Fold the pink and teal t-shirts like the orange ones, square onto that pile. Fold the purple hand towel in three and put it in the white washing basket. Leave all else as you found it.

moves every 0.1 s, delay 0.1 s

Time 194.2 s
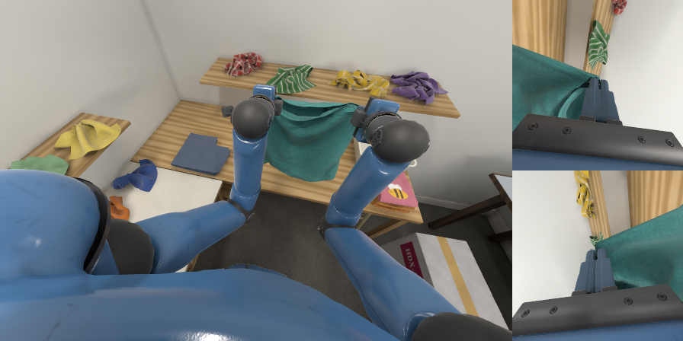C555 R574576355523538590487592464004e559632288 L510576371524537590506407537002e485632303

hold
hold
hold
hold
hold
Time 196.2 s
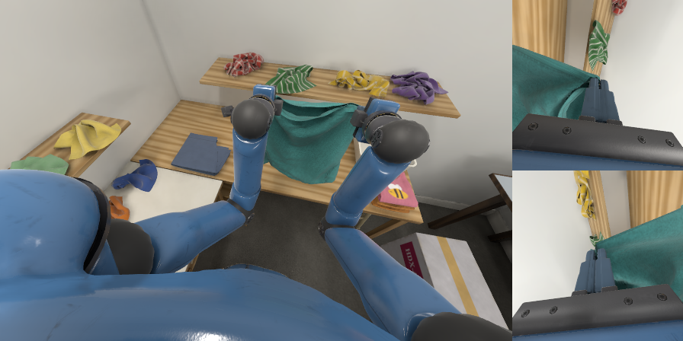C555 R574576355523538590487592464004e559632288 L510576371524537590506407537002e485632303

hold
hold
hold
hold
hold
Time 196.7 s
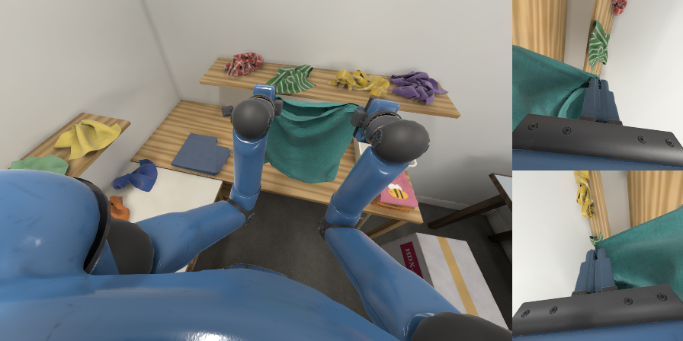C555 R574576355523538590487592464004e559632288 L510576371524537590506407537002e485632303

hold
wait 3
B499500500
B492500500
R500499499 B478500500
B464500500
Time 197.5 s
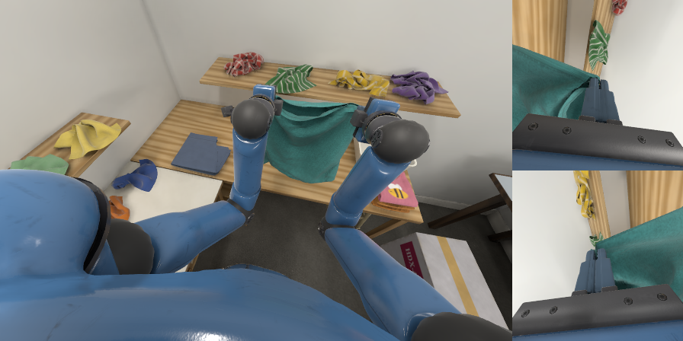C555 R574577355523539589487592464004e558632284 L510577370524538589507408537002e484632300

B457500500
B460500499
B473500499
B490500500
R503506513499500500500 L503506513499500500500
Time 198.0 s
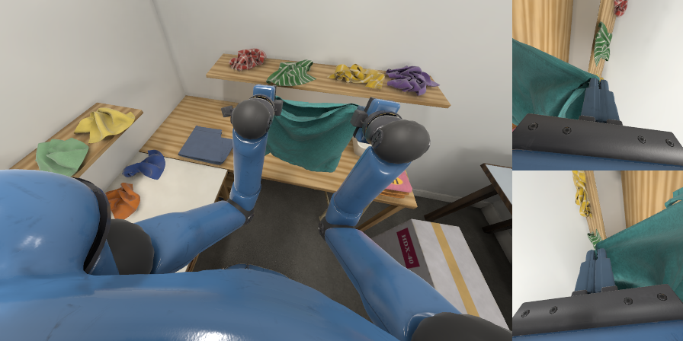C554 R574575356523537590487593465004e560633292 L510575372524536590506407536002e486632307

hold
hold
R499497495
hold
hold
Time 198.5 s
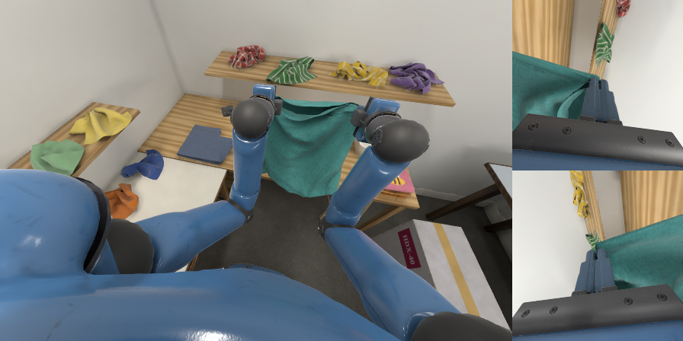C555 R574577355523538589487592464004e559632286 L510577371524538590506407537002e484632301

hold
hold
hold
B500500500
hold
